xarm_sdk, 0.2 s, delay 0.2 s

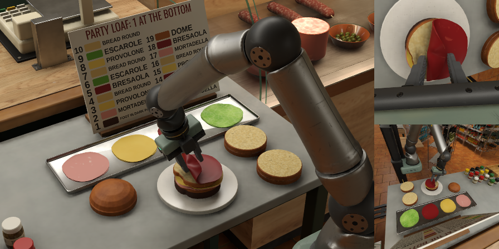R 165 -425 93, -35 0 -94, -94 0 35, 35. Camera 820 605 1070, -43 -69 -58, -84 53 -1
arm.set_servo_cartesian([164.9, -424.6, 93.3, 159.8, -0.2, -90.2])
arm.set_gripper_position(271)

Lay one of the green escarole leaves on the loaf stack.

arm.set_servo_cartesian([168.6, -424.7, 94.5, 159.9, -0.2, -90.2])
arm.set_gripper_position(277)
